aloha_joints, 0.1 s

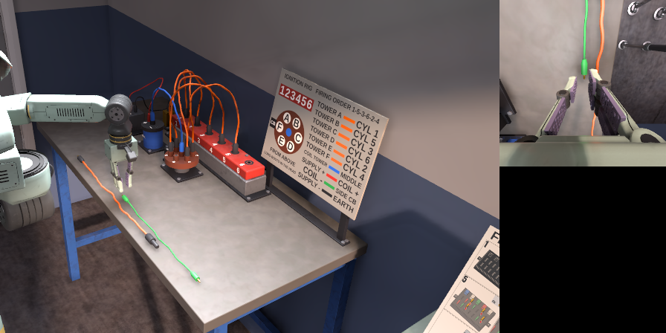R joints -100 102 79 127 74 92 56, 532 210 56, 0 0 -100, -100 -9 0, 20. Torso joints 603. Base. Camera 126 -1114 909, 47 73 -50, 86 -51 7
[-1.745, 1.772, 1.371, 2.218, 1.291, 1.604, 0.984, 0.17, 0.603, 0.000, 0.000, 0.000]

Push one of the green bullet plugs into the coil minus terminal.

[-1.743, 1.771, 1.376, 2.225, 1.295, 1.599, 0.971, 0.17, 0.603, 0.000, 0.000, 0.000]
